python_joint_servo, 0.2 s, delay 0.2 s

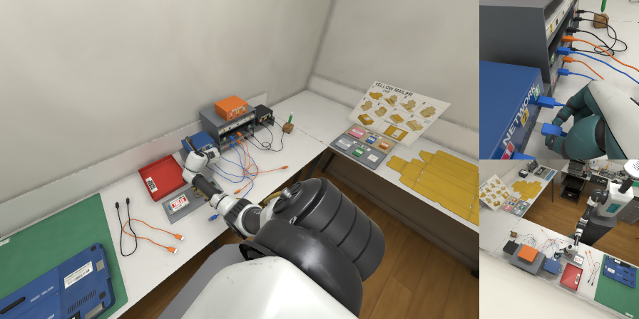R joints 22 7 65 -41 -67 125, 565 -415 101, 59 -14 -80, -24 -97 -1, 3, tips 16 34 125, 16 59 125, 7 46 62, -10 43 56, -22 42 50. Torso joints 448. Base. Head -50 48. Camera 43 -64 748, 43 -51 -75, -77 -64 0
arm.servo_j([0.388, 0.119, 1.138, -0.720, -1.175, 2.190])
arm.gripper.move(0.003)
arm.move_thumb(0.016, 0.034, 0.125)
arm.move_index(0.016, 0.059, 0.125)
arm.move_middle(0.007, 0.046, 0.062)
arm.move_ring(-0.010, 0.043, 0.056)
arm.move_little(-0.022, 0.042, 0.050)
torso.move(0.448)
base.move(0.000, 0.000, 0.000)
head.move(-0.871, 0.838)

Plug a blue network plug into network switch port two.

arm.servo_j([0.395, 0.122, 1.116, -0.739, -1.138, 2.181])
arm.gripper.move(0.000)
arm.move_thumb(0.017, 0.045, 0.122)
arm.move_index(0.018, 0.048, 0.122)
arm.move_middle(0.007, 0.045, 0.062)
arm.move_little(-0.022, 0.042, 0.051)
head.move(-0.868, 0.839)
